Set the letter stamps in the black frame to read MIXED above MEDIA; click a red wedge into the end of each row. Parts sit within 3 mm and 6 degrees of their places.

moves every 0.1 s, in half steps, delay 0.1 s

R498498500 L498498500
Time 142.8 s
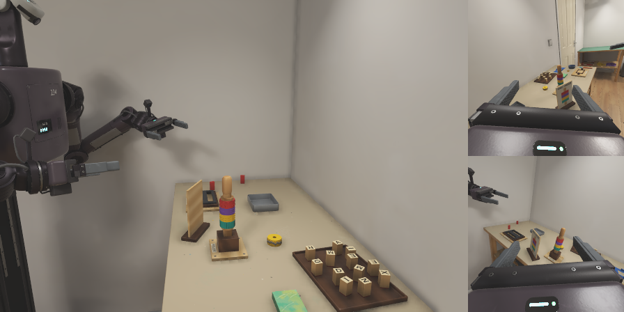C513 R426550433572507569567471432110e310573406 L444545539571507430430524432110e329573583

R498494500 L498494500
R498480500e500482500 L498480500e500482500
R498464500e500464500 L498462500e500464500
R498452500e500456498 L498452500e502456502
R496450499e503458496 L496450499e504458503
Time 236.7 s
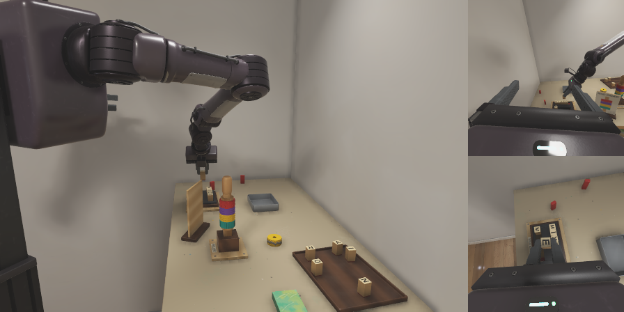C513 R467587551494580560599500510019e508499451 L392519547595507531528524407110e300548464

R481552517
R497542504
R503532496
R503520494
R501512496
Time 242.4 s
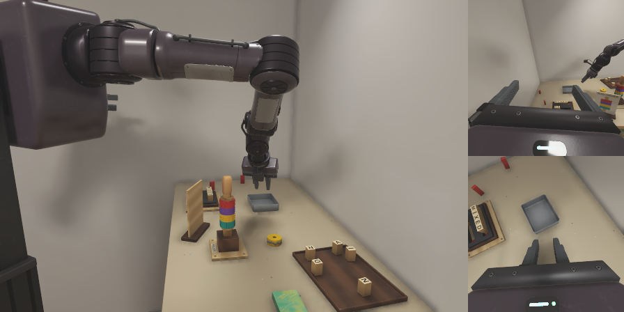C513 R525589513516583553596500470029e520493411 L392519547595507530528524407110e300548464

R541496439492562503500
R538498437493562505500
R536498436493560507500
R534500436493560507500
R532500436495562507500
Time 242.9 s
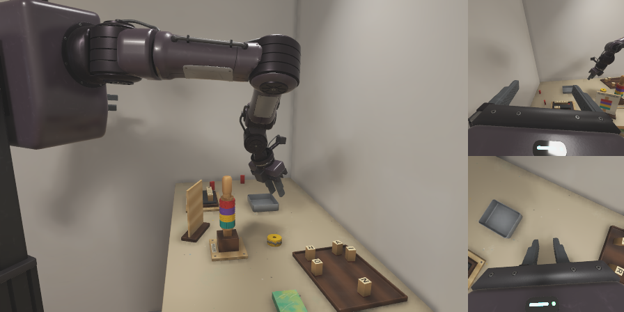C513 R536589497537588530563500423029e520493409 L392519547595507530528524407110e300548464

R528500433497562508500e498496512
R528498433497562508500
R526498433497562508500
R522502430499562510500
R521502428499562508500
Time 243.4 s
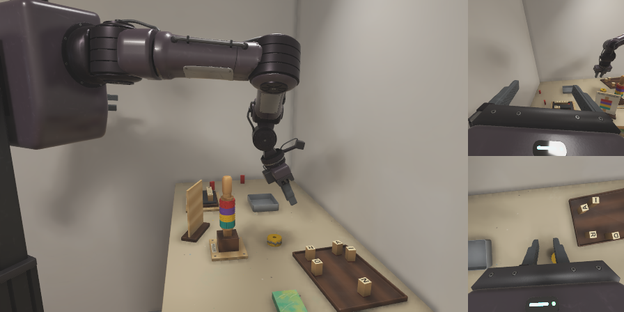C513 R544589479540592504509500400029e520492409 L392519547595507530528524407110e300548464

R518502430501562508500
R516504430503562508500
R516504430503560508500
R513504427503560508500
R510506429505562507500
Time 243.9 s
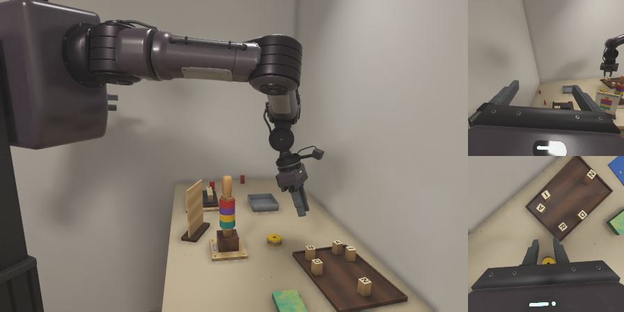C513 R550591459528595485452500412029e520493404 L392519547595507530528524407110e300548464

R508508428505560505500
R506510428505560505500
R502512428507558505500
R500518429507554505500
R499526439506540503500
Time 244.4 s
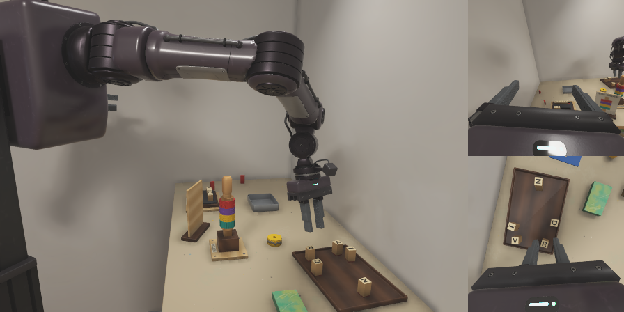C513 R552593440511597478412500453029e518493395 L392519547595507530528524407110e300548464

R497532453504524501500
R496532473
R497530492500502500500
R498522502
R498514502
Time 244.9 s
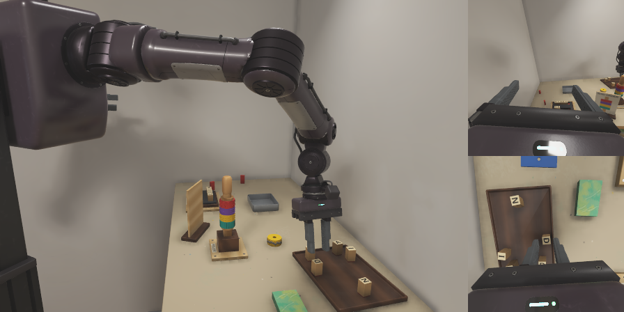C513 R552602429505598480404499472029e517493391 L392519547595507530528524407110e300548464

hold
R496500497
hold
hold
hold
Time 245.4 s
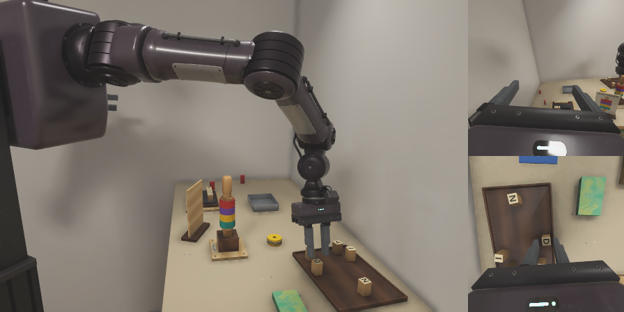C513 R552604429505598480404499472029e517494392 L392519547595507530528524407110e300548464

hold
hold
R494498501
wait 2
R498504502
R495512503500498498500
R496520501
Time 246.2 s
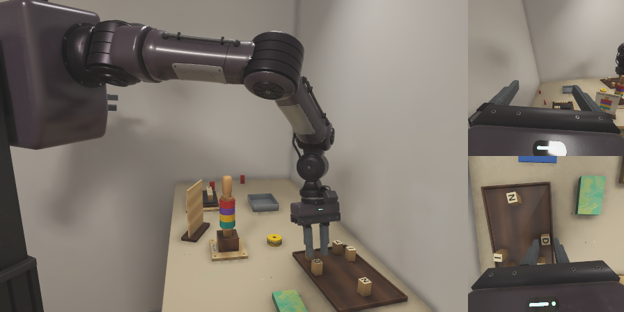C513 R551605430505598480404500472029e517494392 L392519547595507530528524407110e300548464

R498522500
R498518500
R498512500e504500515
hold
R498498500502500500500
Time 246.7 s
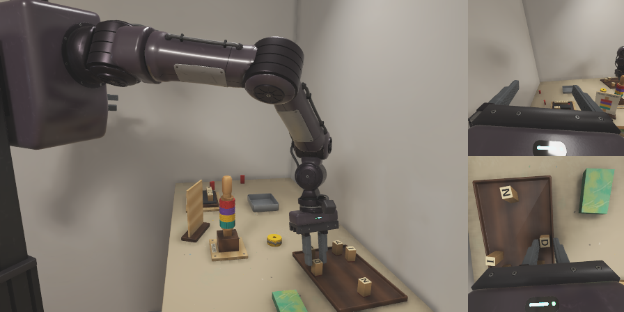C513 R551610430506598479404500471029e518496395 L392519547595507530528524407110e300548464

hold
R498498498500500500471
R498498500
hold
hold
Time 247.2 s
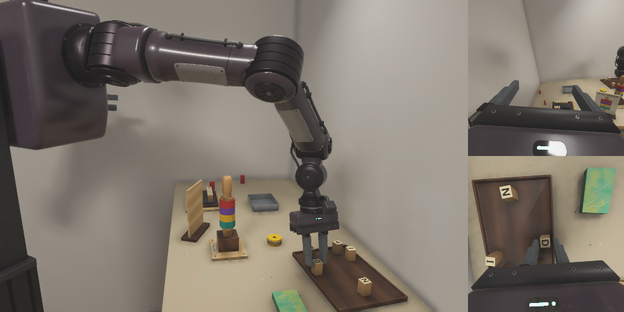C513 R551610430506598480404500471029e518495395 L392519547595507530528524407110e300548464

hold
hold
hold
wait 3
R498484500
R498468500
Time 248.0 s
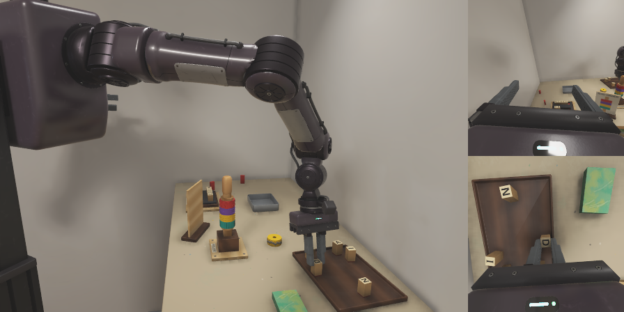C513 R551610430506598480404500471019e518495395 L392519547595507530528524407110e300548464

R498450502
R495440507500498500500
R484444528500490500500
R474454553500480500500
R464464578500464500500
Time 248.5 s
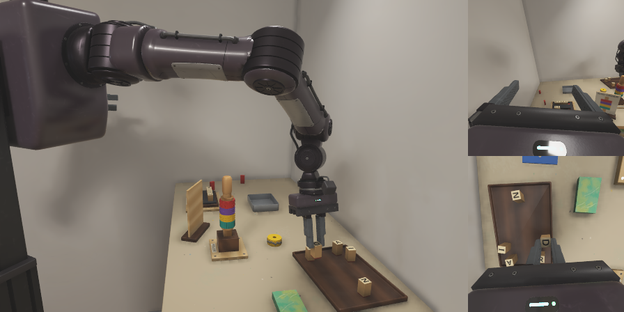C513 R550598433507598481405500468019e517492390 L392519547595507530528524407110e300548464

R457472587498448500500
R453478588500442500500
R451482584500440500500
R451484584500440500500
R449486584500440500500
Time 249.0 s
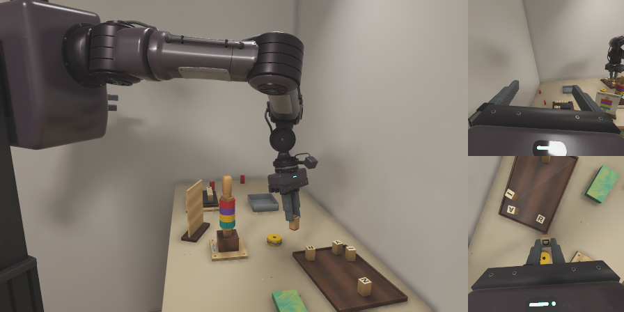C513 R539591456515598485430500429019e519493400 L392519547595507530528524407110e300548464

R447490583502440500500e502500557
R445492583502440500500e502494555
R444492581500442500500e500500559
R444492579500442500500e495504562
R442492578500440500500
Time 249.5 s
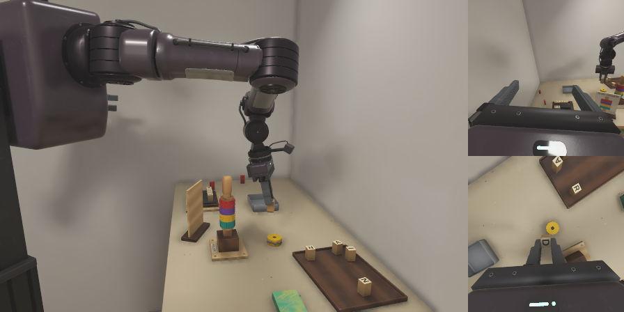C513 R525588480521598496480500402019e520493415 L392519547595507530528524407110e300548464

R442494578502440500500
R440496578502440500500
R440496576502440500500
R439496574500442500500
R437498574500442500500
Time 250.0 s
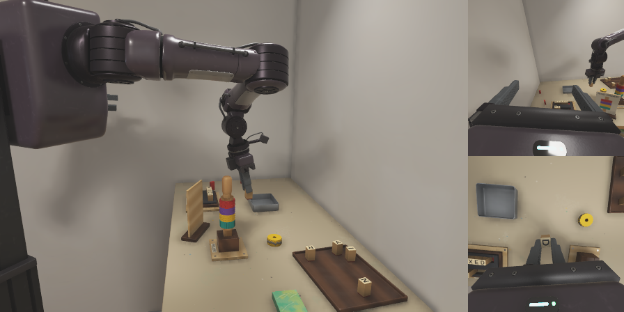C513 R509587502520598508537500407019e517494431 L392519547595507530528524407110e300547464

R437498574500440500500
R435500571502440500500e473496561
R433500571502440500500
R433502569500440500500
R431504569500440502500
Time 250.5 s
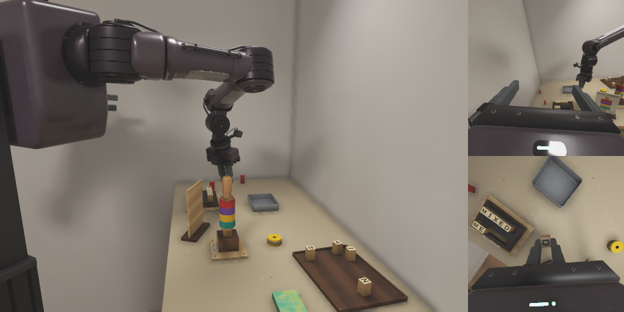C513 R491587523512598517582500442019e511493447 L392519547595507531528524407110e300548464

R432506567502440500500
R430510565502440500500
R428512562500442500500
R429520560500450500500
R433528555502462500500
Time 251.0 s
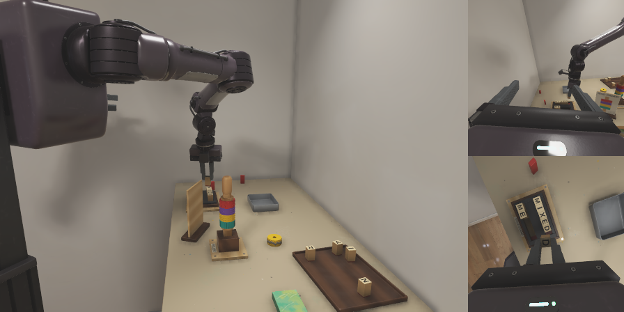C513 R472590542501598520600500496019e498494464 L392519547595507531528524407110e300548464

R452536536502478500500
R475538517502490500500
R493536503
R503528496
R503518496
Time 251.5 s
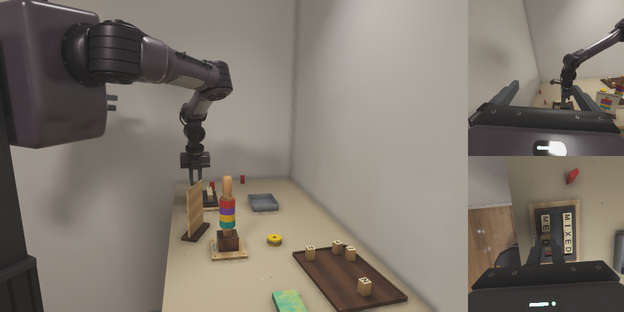C513 R461600551497598521599500516019e486500473 L392519547595507530528524407110e300548464

R501512496
hold
hold
hold
hold
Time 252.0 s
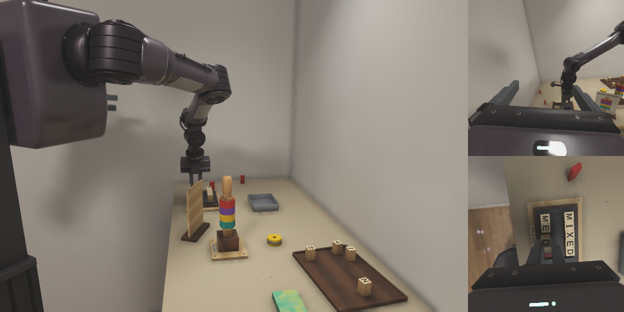C513 R461603551497598521599500516019e485502473 L392519547595507530528524407110e300548464

hold
hold
R503498496
R505498495
hold
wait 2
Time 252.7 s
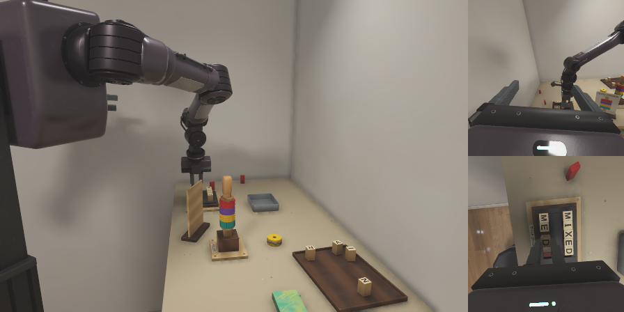C513 R462603551497598521599500515019e486502473 L392519547595507530528524407110e300548464

R498500498
R498506500498500500500
R500510500
R500510498
R500508498
R500508498
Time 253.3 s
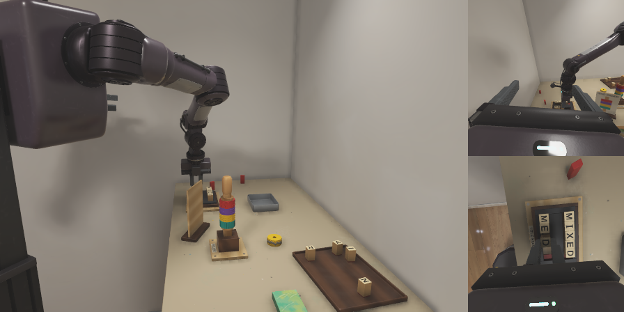C513 R462606551497598520599500515019e484503474 L392519547595507530528524407110e300548464

R500508498
R500508498
R500508500
R500508500
R500506500
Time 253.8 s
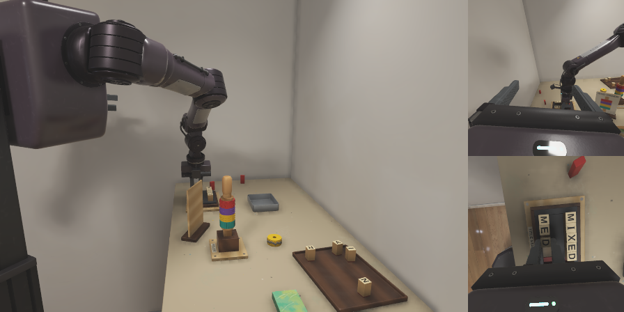C513 R462608552497598520599500516019e482505474 L392519547595507530528524407110e300548464

R500504500
R500502500
hold
hold
R500500498500500500510
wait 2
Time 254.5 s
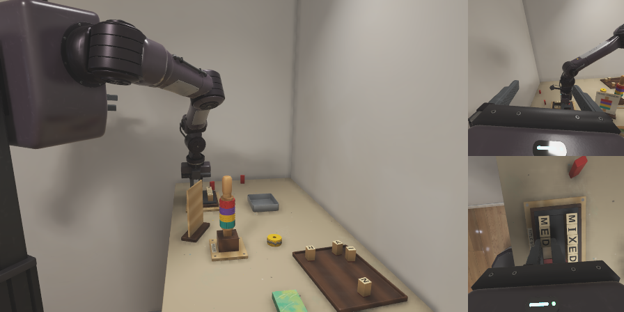C513 R461609553497598520599500515019e481506475 L392519547595507530528524407110e300548464

hold
hold
hold
hold
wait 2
R501484496
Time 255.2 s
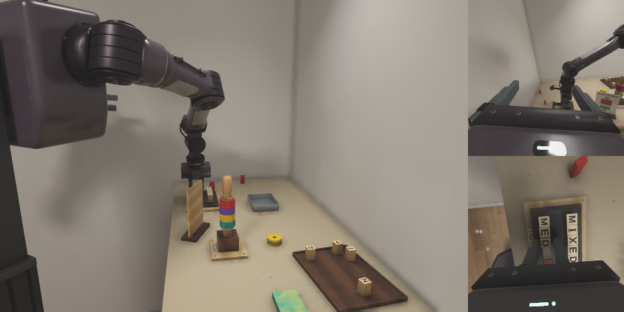C513 R461610553497598520599500515029e480506475 L392519547595507530528524407110e300548464

R503468494
R510456489
R519452479
R545452458502502502500e561464467
R568460437504502503500
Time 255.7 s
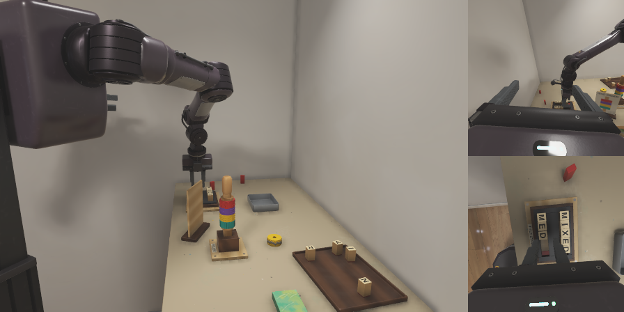C513 R464600550497598520599500515029e487501473 L392519547595507530528524407110e300548464

R584468421506500501500
R591474414508500501500
R594480413508502501500
R594484413506502501500
R593486415506502501500
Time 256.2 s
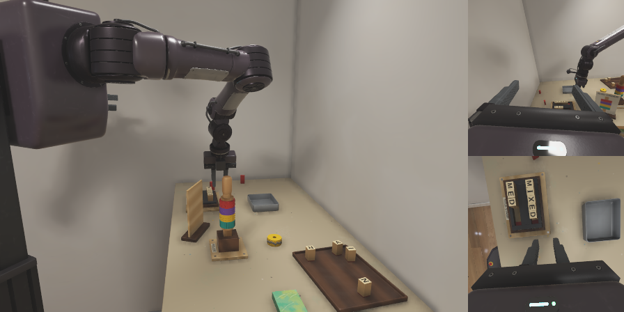C513 R488592528497596527599500514029e510493448 L392519547595507530528524407110e300548464

R591488414508502503500
R591490414508502503500
R594492413508502501500e519488400
R594494413506502501500
R593494415506502501500
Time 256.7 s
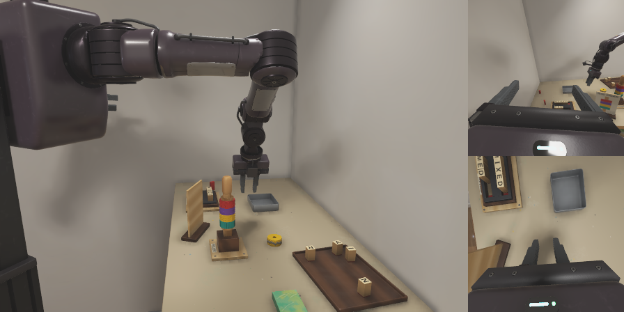C513 R514590504496594533599500512029e520489417 L392519547595507530528524407110e300548464

R593494415508502501500
R592498412508502501500
R591500414508502501500
R593500415506502499500
R593500415506502499500
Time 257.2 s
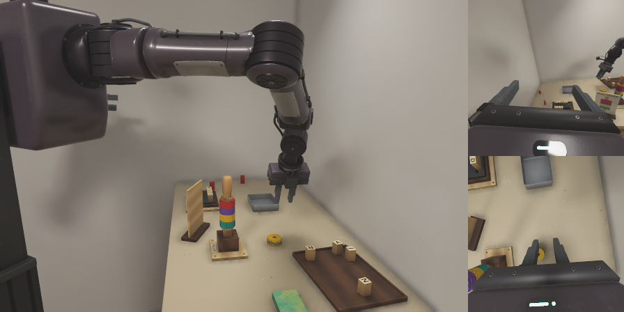C513 R540589480495591540599501510029e518490393 L392519547595507530528524407110e300548465

R591502414508502501500
R591506414508502501500
R589512414506502501500
R586518420506502501500
R580522425506500499500
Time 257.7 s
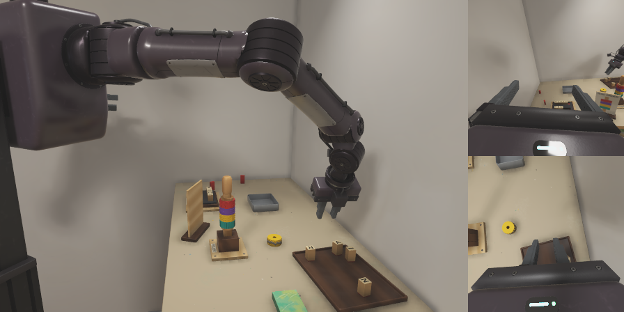C513 R566592456495588546600501509029e515490384 L392519547595507530528524407110e300548465

R561530444504500499500e511508536
R537536465e510512540
R516532484e506518529
R501532492
R496522499
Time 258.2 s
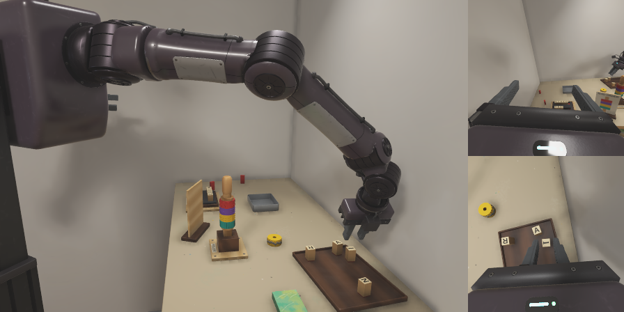C513 R578601445495587549600501509029e517494392 L392519547595507530528524407110e300547464

R496514499
R498506500
hold
hold
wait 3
R494496499
